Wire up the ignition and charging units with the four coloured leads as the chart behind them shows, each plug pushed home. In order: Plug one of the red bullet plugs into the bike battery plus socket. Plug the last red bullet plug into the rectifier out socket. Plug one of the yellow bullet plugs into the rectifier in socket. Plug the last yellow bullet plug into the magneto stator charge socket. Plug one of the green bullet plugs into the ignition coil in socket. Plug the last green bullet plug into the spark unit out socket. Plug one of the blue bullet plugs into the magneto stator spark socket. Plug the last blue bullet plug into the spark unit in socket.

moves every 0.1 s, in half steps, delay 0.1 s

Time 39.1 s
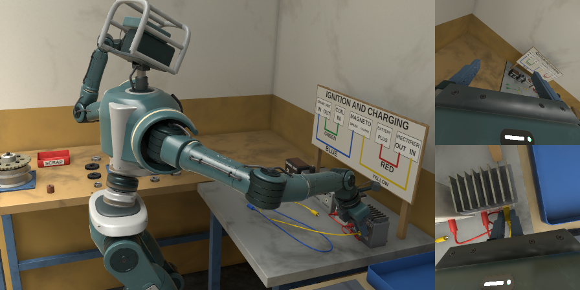C520 R616675539545588516535500406012e533613484 L445570688592529527538459417110e370625678

R514500505
R507500502
R505498503
R505498503501500498500
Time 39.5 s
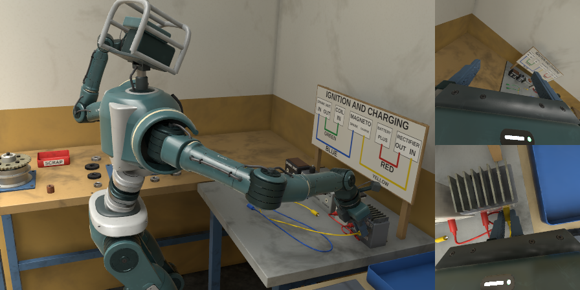C520 R616675539545588516535500406012e533613483 L445570688592529527538459417110e370625678

hold
hold
R505498503501500498521
R505496503
hold
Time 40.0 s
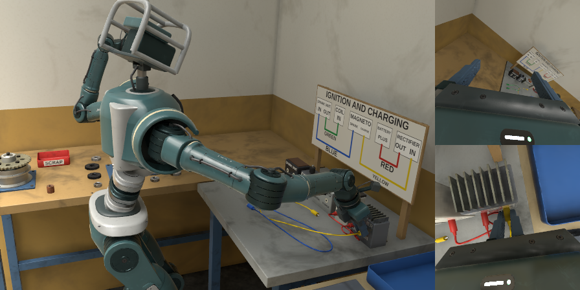C520 R616675539546587517535500406013e533613483 L446570689592530527538459417110e370625678

R496498499
R489488499
R480478501
R466464513500506500500
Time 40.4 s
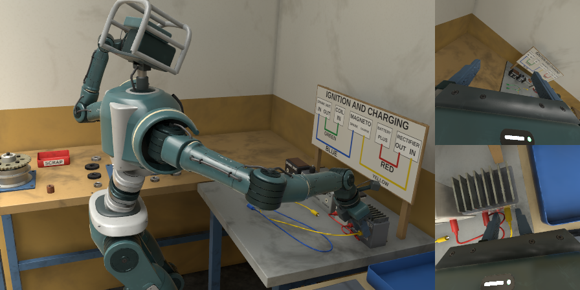C520 R615673539547587517535500406033e532612482 L446570689592530527538459417110e370625678

R454456528500512500500
R448454546501522498500
R446462562501532496500e515484517
R445470576501538496500e528490538
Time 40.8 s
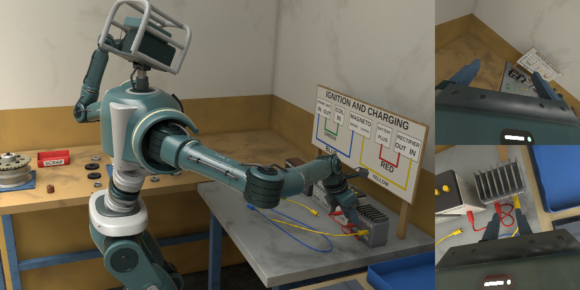C520 R607665544549586513526500404033e531610480 L446570689592530527538459417110e370625678

R445478584501538496500
R447488590501536496500
R449494592498536494500
R450500594498538494500
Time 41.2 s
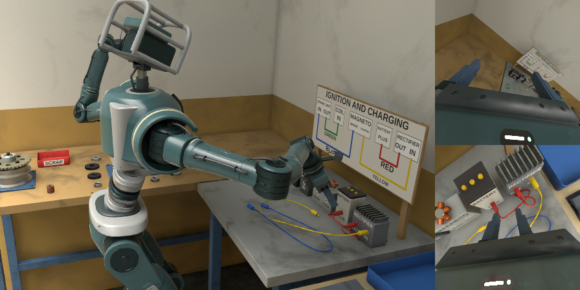C520 R595660561554584500500500400033e538609491 L446570689592530527538459417110e370625678

R452508593499538496500
R458516587499538496500
R463522582498538494500
R468526568498538494500e508510612
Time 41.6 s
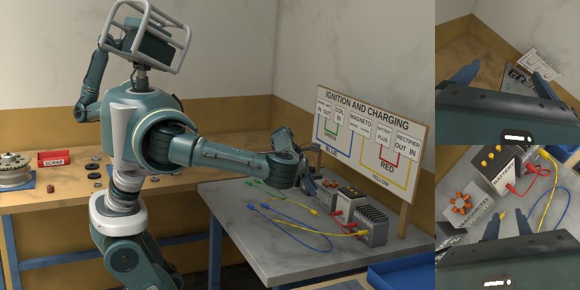C520 R585661580555582485473500404033e545613514 L446570689592530527538459417110e370625678

R477528554497536495500e502496595
R488524532497532497500e498494573
R496522516499526496500e497496552
R503518503499516498500e498494525
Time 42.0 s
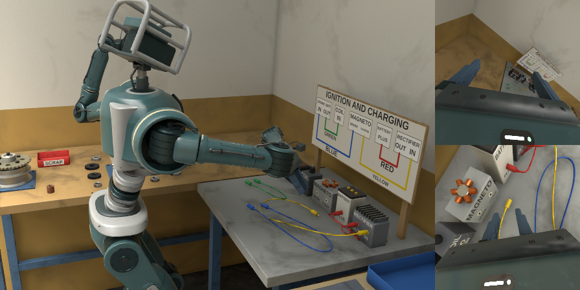C520 R580666592552579469449499414033e546614534 L446570689592530527538459417110e370625678

R504512501e500490508
R504504499500502500500
hold
R500500500
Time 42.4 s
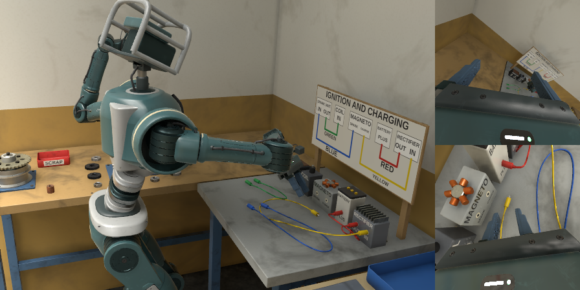C520 R581669592551578464443500418033e546612538 L446570689592530527538459417110e370625678

hold
R501504498
R514518490502498499500
R528536482
R539552475501498502500
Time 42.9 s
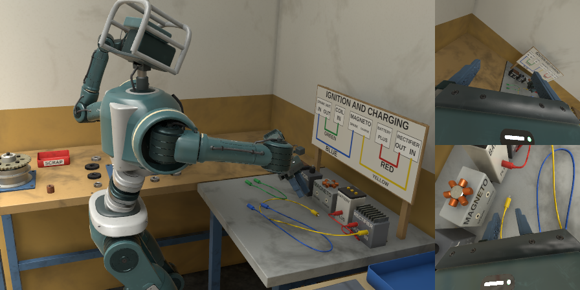C520 R581669592551578465443500418033e546613537 L446570689592530527538459417110e370625678

R541558473501496502500
R532548479
R519534487
R509520496
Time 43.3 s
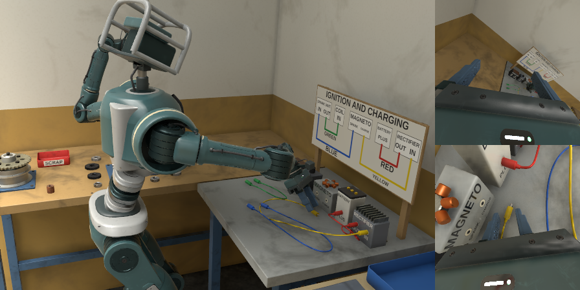C520 R589681587551579466445500417033e545618534 L446570689592530527538459417110e370625678

R505514497
hold
hold
hold
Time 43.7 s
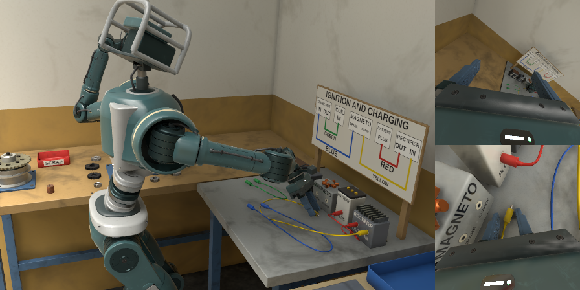C520 R591684586551579466445500417033e545619534 L446570689592530527538459417110e370625678

R500504500500500500466
R500502500
hold
hold
hold
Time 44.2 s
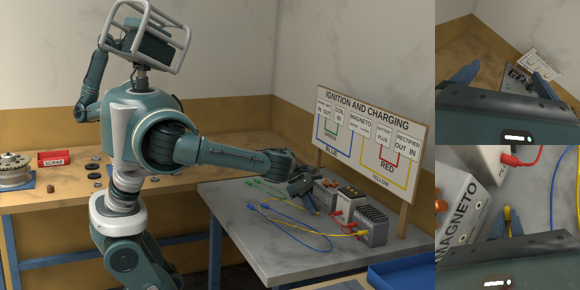C520 R591684586551579466445500417013e545619534 L446570689592530527538459417110e370625678

hold
R500498500
R498484501
R498462499500498500500
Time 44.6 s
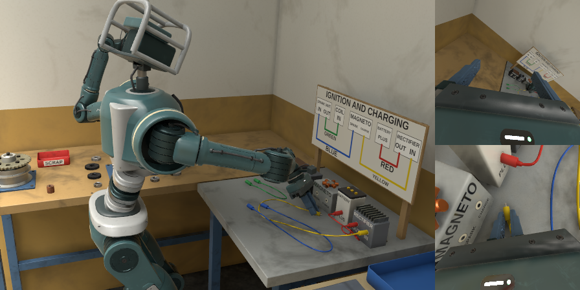C520 R591684586551579466445500417012e545619534 L446570689592530527538459417110e370625678

R491440498500484500500
R484430496500468500500
R473436492500456500500
R469454492500452500500
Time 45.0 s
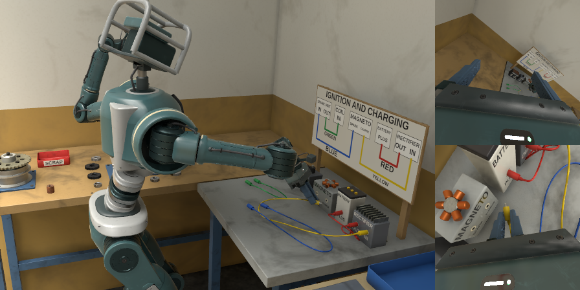C520 R589673586555579473455500411012e546613528 L446570689592530527538459417110e370625678

R469476492500450500500
R474496494500450500500
R483516496500450500500e490494445
R492528500500450500500e488496447
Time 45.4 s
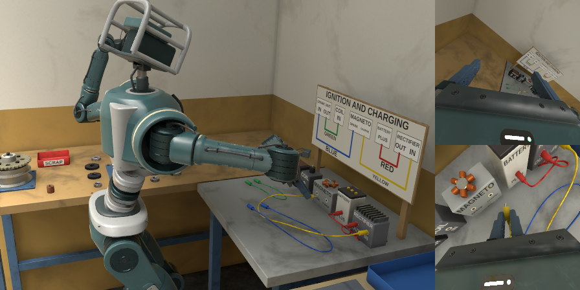C520 R582667584562579496494500400012e546609513 L446570689592530527538459417110e370625678

R506532507500450500500
R518530512500454500500
R526520512500464500500
R528512511500476500500
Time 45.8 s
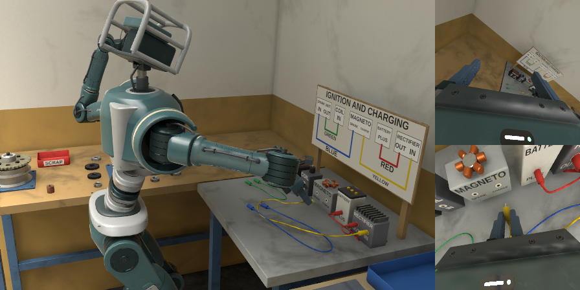C520 R584673586559579517528500404012e544609505 L446570689592530527538459417110e370625678

R521504511
R514500507
R507498504
hold
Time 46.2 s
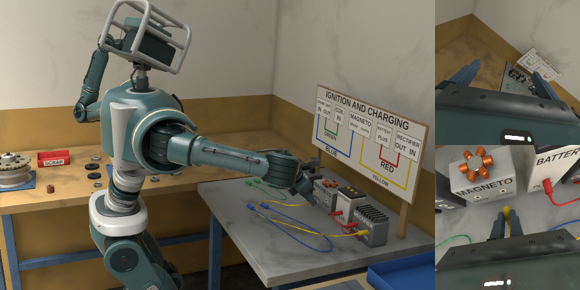C520 R588674587558579521534500406012e544609504 L446570689592530527538459417110e370625678

R502500499
hold
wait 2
R509500504501500502500
R520498507
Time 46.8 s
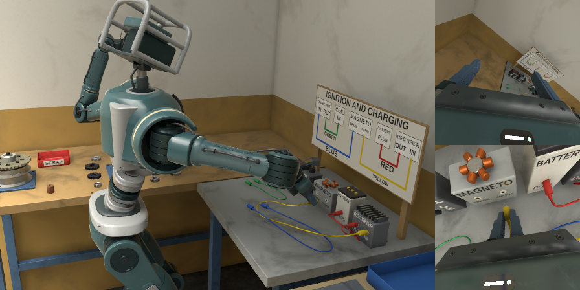C520 R588674587558579521534500406012e544609504 L446570689592530527538459417110e370625678

R523498509499498502500
R523498509
R520498507
R520500507
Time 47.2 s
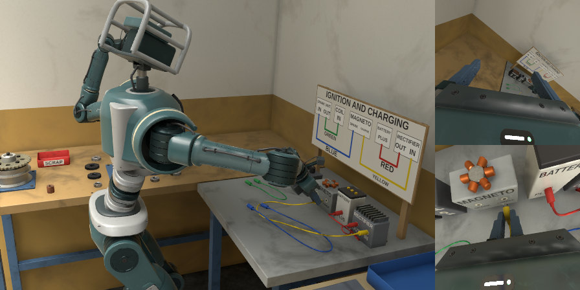C520 R593674589556580521535500406012e544609507 L446570689592530527538459417110e370625678

R520500507
R523500509
R525500508
R527500509e504496514
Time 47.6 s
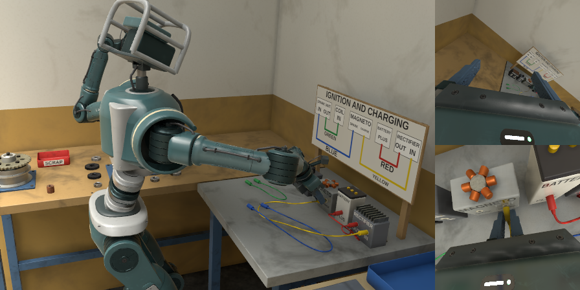C520 R596674590556580521535500406013e545609509 L445570688592529527538459417110e370625678

R522500507e503496510
R520498505e502498506
R513498503
R506498500
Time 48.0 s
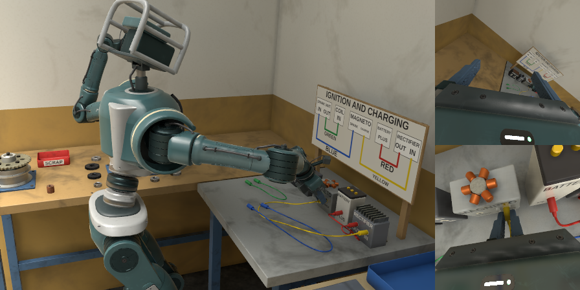C520 R596674590555581520535500406012e545608510 L445570688592529527538459417110e370625678

R504498501
R504498501
hold
hold
R504498501501500498521
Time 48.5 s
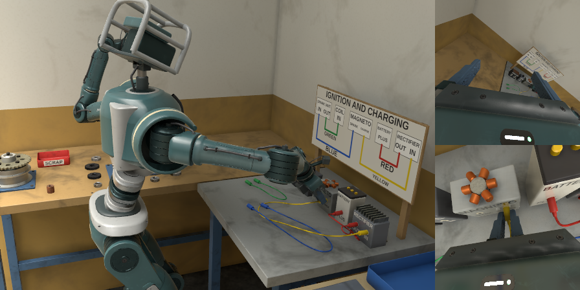C520 R596674590556580521535500406012e545608510 L446570689592530527538459417110e370625678

R504496501
hold
R498498499
R487490497
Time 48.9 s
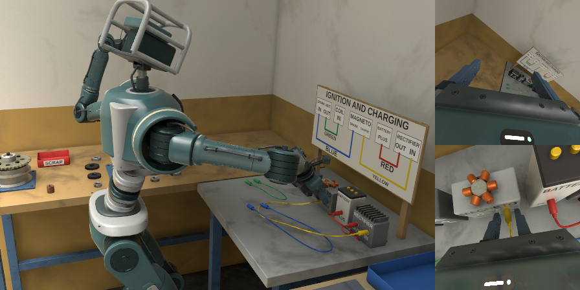C520 R597674591557580521535500406033e545608509 L446570689592530527538459417110e370625678

R477480498
R465466507500494500500
R455460518500484500500
R454462528500468500500
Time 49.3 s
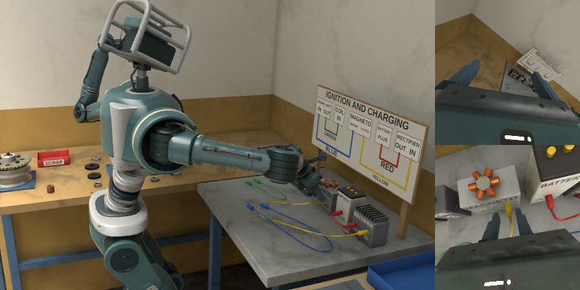C520 R593670591556580522537500407033e545607507 L446570689592530527538459417110e370625678

R457470534500456500500
R457476542500452500500e500478492
R456480546500450500500
R458482552500450500500
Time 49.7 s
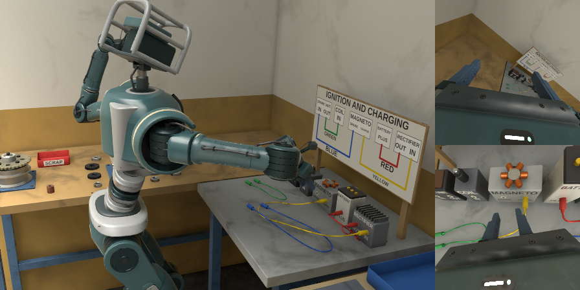C520 R584664596550580535557500418033e544603505 L446570689592530527538459417110e370625678

R459486556500450500500
R457490559500450500500
R457494559502450499500
R457498559502450499500
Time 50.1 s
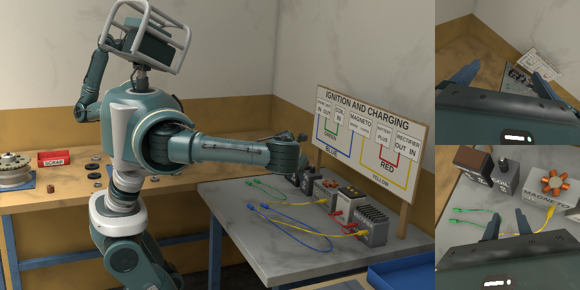C520 R574660609532580551585500447033e545601507 L446570689592530527538459417110e370625678

R457502559500450500500e506502540
R458504560500450500500e509506543
R459506558500450500500e507512544
R462510553500450500500
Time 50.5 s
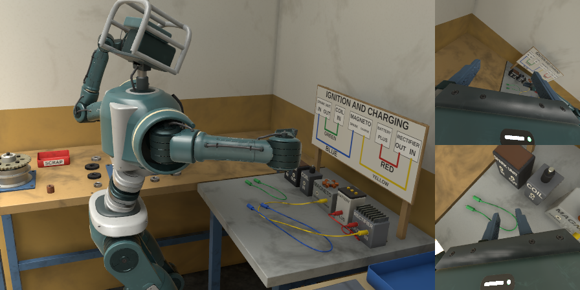C520 R565660621512579560598500480033e546601515 L446570689592530527538459417110e370625678

R464514551500450500500
R465518548502448499500
R466520544502448499500
R470520537502450499500
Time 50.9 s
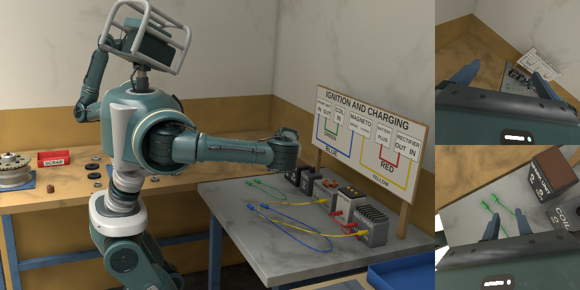C520 R558662631492579560599501512033e547608526 L446570689592530527538459417110e370625678

R473520532500452500500
R477518524500458500500
R484516517501466498500
R490512511501480498500
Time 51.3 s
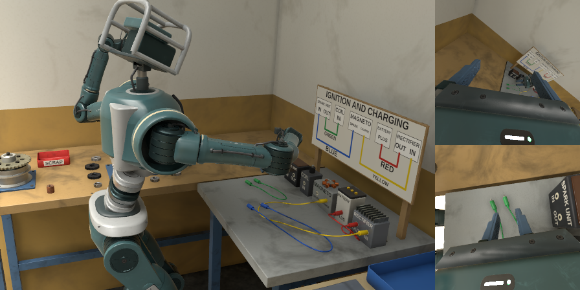C520 R551667639469579553587501549033e545615538 L446570689592530527538459417110e370625678

R496510507500492500500
R499506502500498500500
hold
R500500500
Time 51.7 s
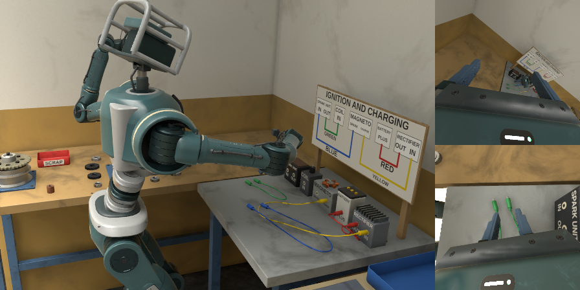C520 R550669640465579550582501557033e544616542 L446570689592530527538459417110e370625678

hold
R499502502
R493518514500498500500
R489538528
R481552538500496500500
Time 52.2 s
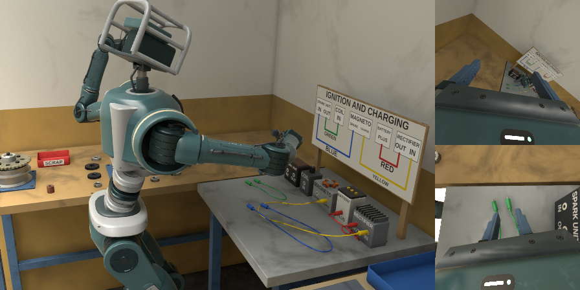C520 R550669641465579551582500557033e544617543 L446570689592530527538459417110e370625678

R479556538
R482546527
R490534517
R496520509
